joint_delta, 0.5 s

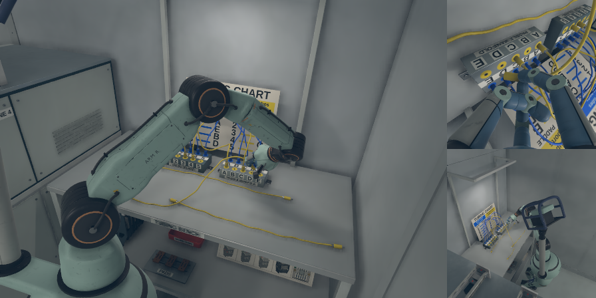R joints 46 40 83 60 71 -128, 508 -283 112, 50 55 -66, 41 52 75, 13, tips 0 28 100, 10 -3 144, -3 4 142. Torso joints 252. Base. Camera -447 -423 712, 84 22 -49, 28 -96 4

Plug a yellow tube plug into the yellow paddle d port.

R487558448566520473501t500500500i485501493m514495490 B500500500
